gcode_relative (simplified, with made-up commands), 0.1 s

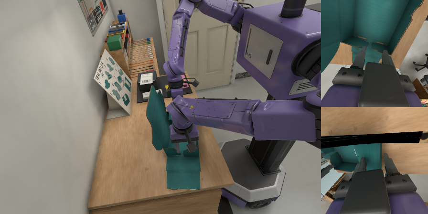R 470 0 73, 4 26 -97, -11 -96 -26, 53. L 490 211 71, -1 0 -100, -99 12 1, 48. Base. Camera 552 578 642, 0 -74 -67, -98 13 -15

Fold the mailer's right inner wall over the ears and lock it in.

T2 G91 G1 X0.0 Y0.0 Z0.0 A0.0 B0.0 C0.0 S56.6
